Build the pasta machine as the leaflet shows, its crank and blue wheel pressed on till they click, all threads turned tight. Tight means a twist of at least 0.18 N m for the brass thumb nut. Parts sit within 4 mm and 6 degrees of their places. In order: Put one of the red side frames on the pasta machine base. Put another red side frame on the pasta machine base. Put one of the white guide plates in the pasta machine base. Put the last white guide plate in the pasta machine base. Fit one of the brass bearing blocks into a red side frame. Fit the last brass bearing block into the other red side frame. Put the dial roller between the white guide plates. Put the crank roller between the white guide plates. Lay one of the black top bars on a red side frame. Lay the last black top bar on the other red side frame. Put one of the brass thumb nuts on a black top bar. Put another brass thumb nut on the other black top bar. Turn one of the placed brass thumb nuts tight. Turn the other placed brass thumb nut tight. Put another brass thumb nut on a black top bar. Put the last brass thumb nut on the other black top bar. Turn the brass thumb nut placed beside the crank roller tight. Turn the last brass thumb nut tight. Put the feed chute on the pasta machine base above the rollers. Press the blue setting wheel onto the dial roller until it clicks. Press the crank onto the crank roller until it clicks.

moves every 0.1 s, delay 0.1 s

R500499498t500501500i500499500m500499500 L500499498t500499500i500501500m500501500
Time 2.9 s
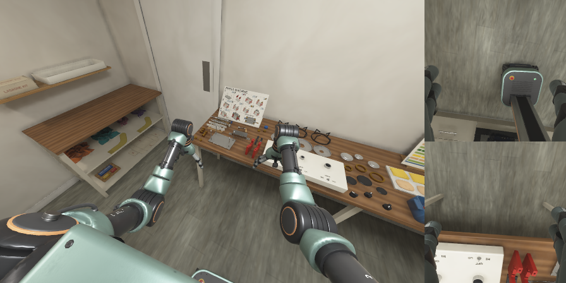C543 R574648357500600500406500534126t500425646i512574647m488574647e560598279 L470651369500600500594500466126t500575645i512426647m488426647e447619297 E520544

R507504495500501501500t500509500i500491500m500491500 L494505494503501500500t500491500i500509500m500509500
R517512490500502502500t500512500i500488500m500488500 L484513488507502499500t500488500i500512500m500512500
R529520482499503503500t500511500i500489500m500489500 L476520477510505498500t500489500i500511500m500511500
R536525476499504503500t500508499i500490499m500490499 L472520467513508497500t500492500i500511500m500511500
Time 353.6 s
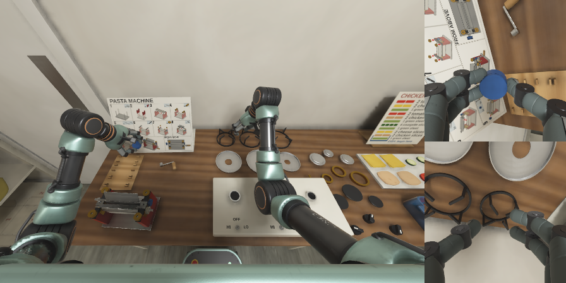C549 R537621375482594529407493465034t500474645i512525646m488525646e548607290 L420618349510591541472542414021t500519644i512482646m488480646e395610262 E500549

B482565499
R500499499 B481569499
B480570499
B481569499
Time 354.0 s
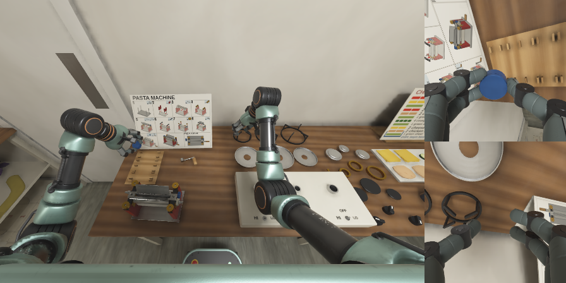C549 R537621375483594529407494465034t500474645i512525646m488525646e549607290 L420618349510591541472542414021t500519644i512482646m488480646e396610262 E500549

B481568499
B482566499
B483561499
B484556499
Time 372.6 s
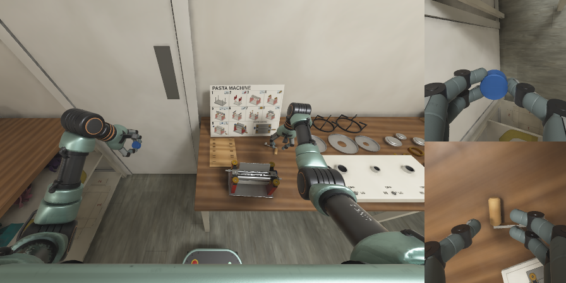C549 R592653374500600500408500538034t500474646i512525646m488525647e580599296 L419618349510591541491542410021t500520645i512483646m488481645e396610262 E500549

R499521498500500500500
R500518499
R500511499
R500504499
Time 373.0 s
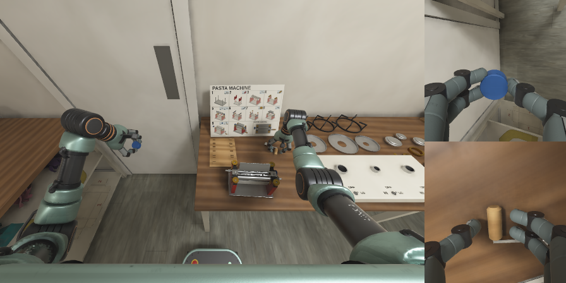C549 R592660374500600499408500538034t500474646i512525646m488525647e579599296 L419618349510591541491542410021t500520645i512483646m488481645e396610262 E500549

R500501498
hold
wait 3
Rt500506500i500496501m500494500
hold
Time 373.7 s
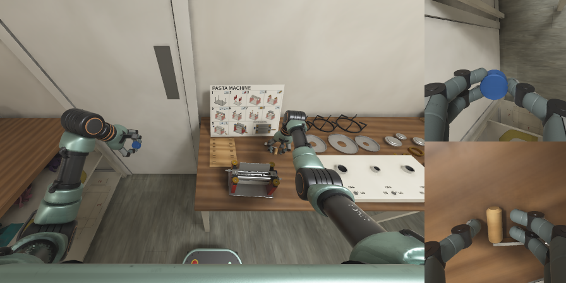C549 R592661374500600500408500538029t500477646i512524647m488522647e579600296 L419618349510591541491542410021t500520645i512483646m488481645e396610262 E500549

Rt500506499i500496500m500494499
Rt500506500i500494500m500494500
Rt500506500i500494500m500494500
Rt500505500i500495500m500495500
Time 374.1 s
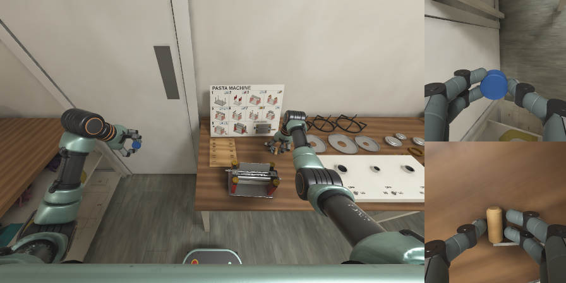C549 R592661374500600500408500538016t500483646i512518647m488516647e579600296 L419618349510591541491542410021t500520645i512483646m488481645e396610262 E500549

Rt500506500i500494500m500494500
Rt500500499i500494500m500499500
Rt500506498i500496499m500494498
Rt500518491i500487494m500485493
Rt500529484i500480490m500478489
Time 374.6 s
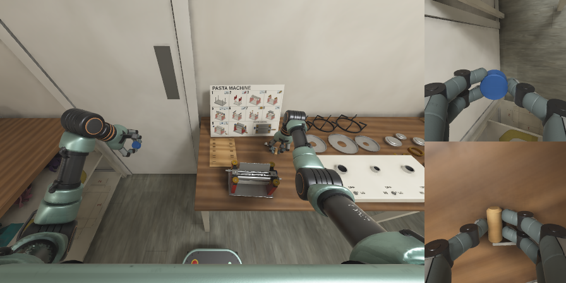C549 R592661374500600500408500538014t500484646i512515647m488515647e579600296 L419618349510591541491542410021t500520645i512483646m488481645e396610262 E500549

Rt500532482i500477489m500475488
hold
Ri500478489
Rt500530483
hold
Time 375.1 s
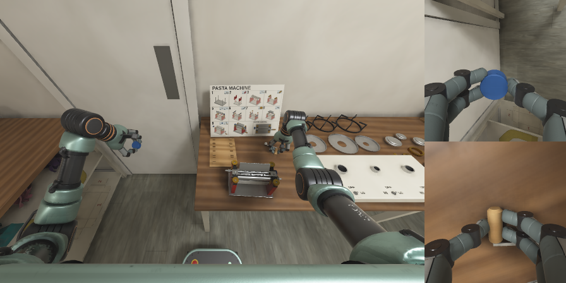C549 R592661374500600500408500538011t500486645i512514646m488514647e579600296 L419618349510591541491542410021t500520645i512483646m488481645e396610262 E500549

hold
hold
hold
R499499499 Lm500531484
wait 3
R500488499 L512506500499502494500
R500477499500502500500 L526514502498504488500
